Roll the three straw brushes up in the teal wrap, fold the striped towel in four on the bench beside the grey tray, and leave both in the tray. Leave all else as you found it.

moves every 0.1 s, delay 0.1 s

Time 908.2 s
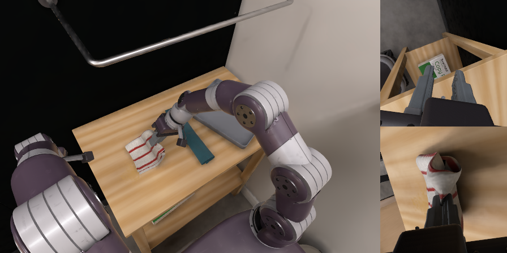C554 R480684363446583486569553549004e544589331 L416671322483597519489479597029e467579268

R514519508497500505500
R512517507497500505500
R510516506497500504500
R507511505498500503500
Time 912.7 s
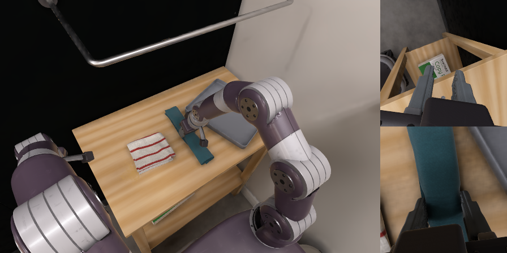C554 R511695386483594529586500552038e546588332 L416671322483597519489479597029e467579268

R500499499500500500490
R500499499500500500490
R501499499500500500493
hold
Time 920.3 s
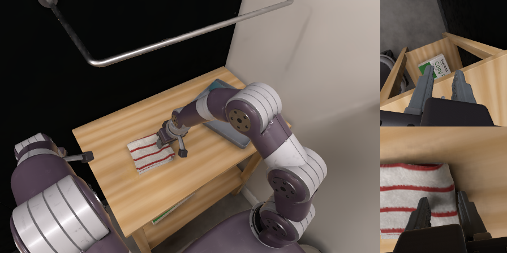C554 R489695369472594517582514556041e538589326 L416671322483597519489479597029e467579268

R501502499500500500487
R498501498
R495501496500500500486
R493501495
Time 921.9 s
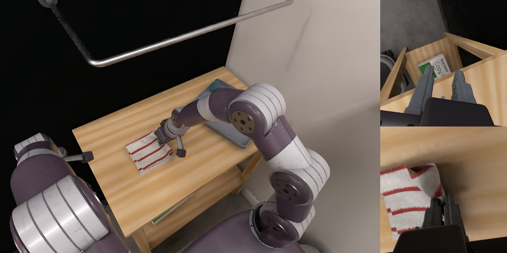C554 R488685370466592520581518556008e544583322 L416671322483597519489479597029e467579268

R535473513501497502500
R544482511500496500500
R550487510500495499500
R552491509500495499500
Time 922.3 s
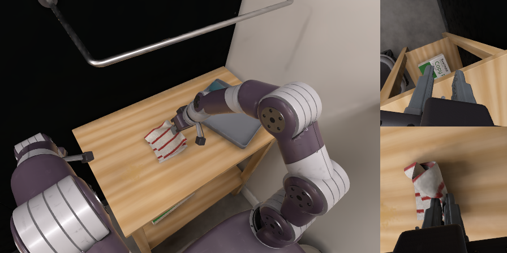C554 R504675375461590520577520561008e557578318 L416671322483597519489479597029e467579268

R552493508499496499500
R552493508499496499500
R553492509500497499500
R552493510500498500500
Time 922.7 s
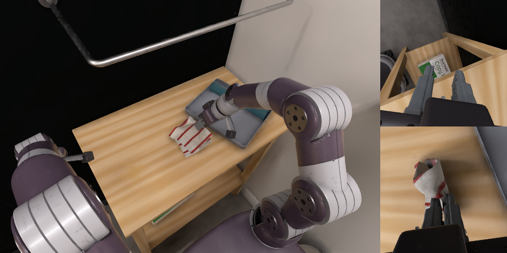C554 R526671378459590517573521566008e567577316 L416671322483597519489479597029e467579268

R550495513
R548499520500499500500
R545503526499499501500
R539509533499500501500
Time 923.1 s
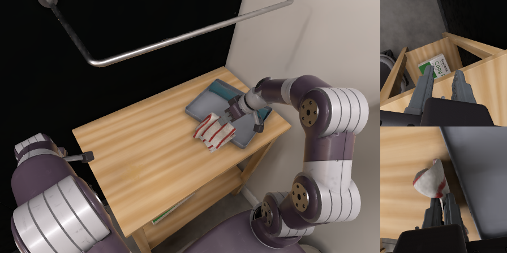C554 R547670385458589516571522567008e574579321 L416671321483597519489479597029e467579268

R533513537499500501500
R527517535498500501500
R523519531498501502500
R520520527499501502500
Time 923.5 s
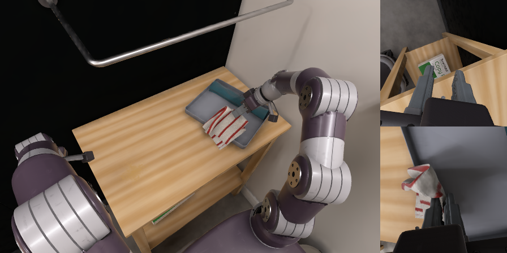C554 R562677401454588512570527567008e580588337 L416671322483597519489479597029e467579268

R518522523499500502500
R515522520498500501500
R512521517498501501500e510517526 Le500501501
R509519513499501502500e509511524 Le500502500
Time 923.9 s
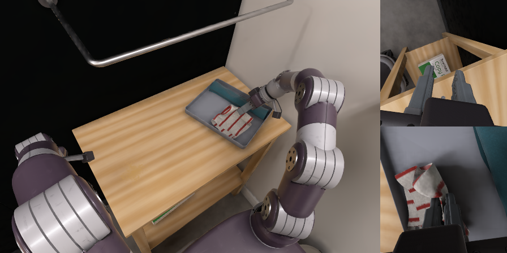C554 R568685409452587510569530566008e585597348 L417671322483597519489479597029e467579268

R508516509499501502500e508510520 Le500502500
R505510505
R502504502500500500518
R501497500
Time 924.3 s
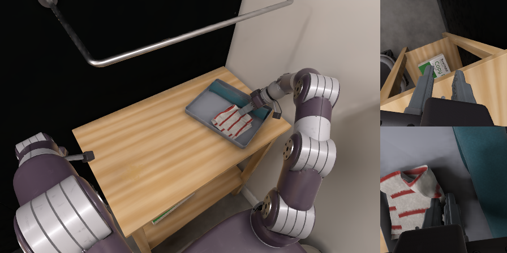C554 R571691413450586509568533565012e588600354 L417671322483597519489479597029e467579267

R500493499
hold
hold
hold
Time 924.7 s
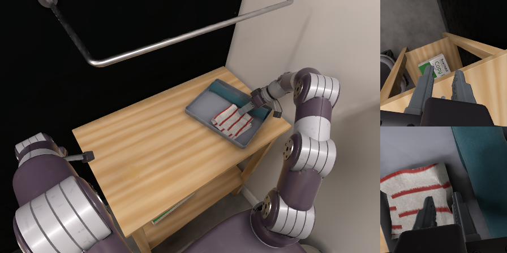C554 R571689413450586509568533565026e588599353 L417671322483597519489479597029e467579268

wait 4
R499498498
hold
hold
hold
R504489497502500497500
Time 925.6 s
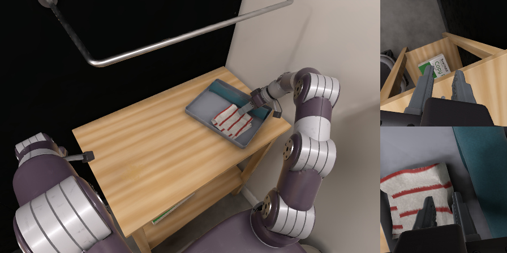C554 R571689413450586509568533565026e588599353 L417671322483597519489479597029e467579268

R506478495504500494500
R504472492505500493500
R498473488504501492507
R485478479500502491500
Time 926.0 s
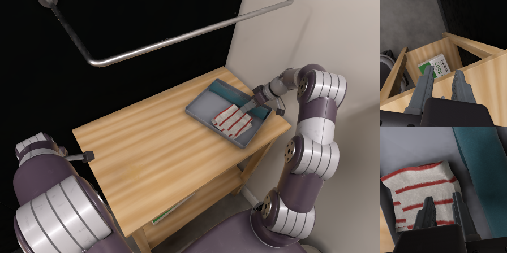C554 R572680411458590514571523566028e584589345 L417671322483597519489479597029e467579267

R471484470497503491505
R463489466496504492500
R461491464496503493506
R461491464496503493500
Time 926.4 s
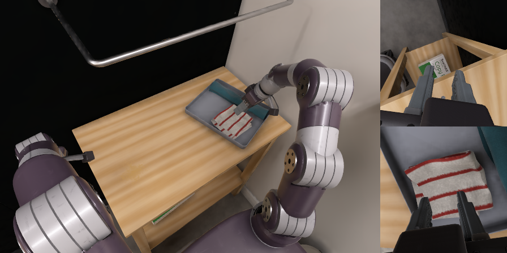C554 R559674399470595513577516562045e574579334 L416671322483597519489479597029e467579268

R462492465497502493506
R461492465498501493500
R461493465498501493506
R461493466499501493500
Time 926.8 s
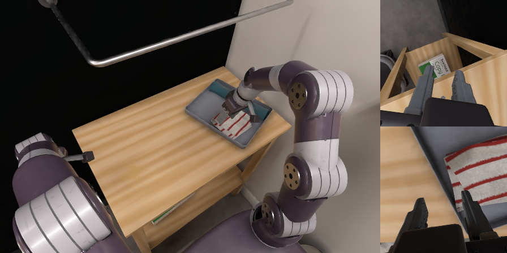C554 R540671383483598510581508558056e565574323 L416671322483597519489479597029e467579268

R462493466500500494504
R467493470501500495500
R474494476501500496500
R485497486
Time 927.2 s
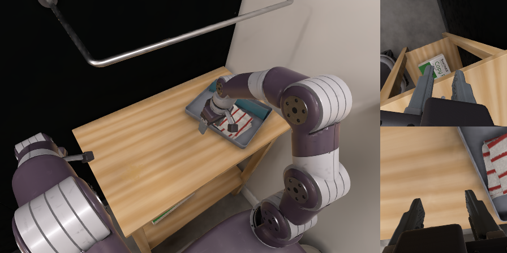C554 R527669372491599512581500558060e559572315 L416671322483597519489479597029e467579268

hold
R500499499
hold
hold
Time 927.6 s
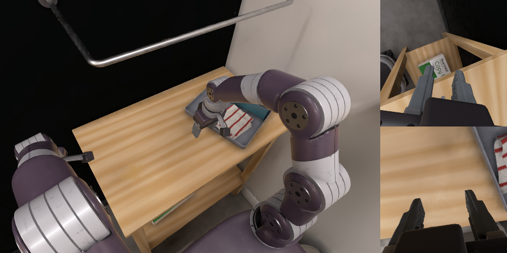C554 R524668370492599511581500558060e559571315 L416671322483597519489479597029e467579268

hold
R501500500
hold
hold
hold
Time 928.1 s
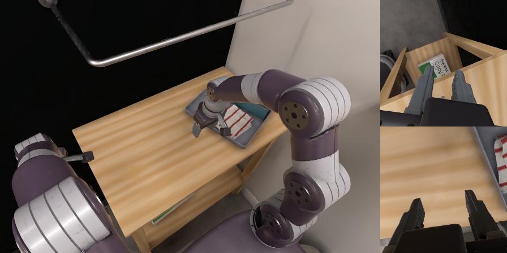C554 R524668370492599511581500558060e558572315 L416671322483597519489479597029e467579268

hold
hold
hold
hold
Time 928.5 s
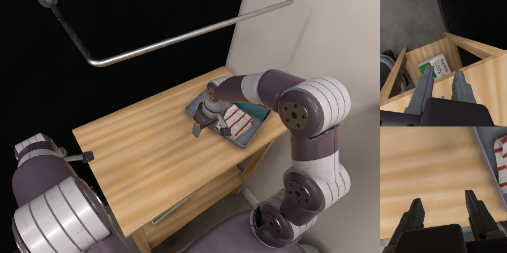C554 R524668370492599511581500558060e558572315 L416671322483597519489479597029e467579268

hold
hold
hold
hold
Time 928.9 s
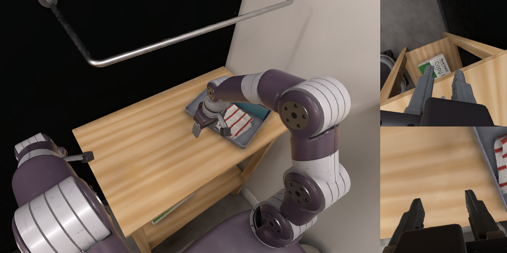C554 R524668370492599511581500558060e558572315 L416671322483597519489479597029e467579268

done
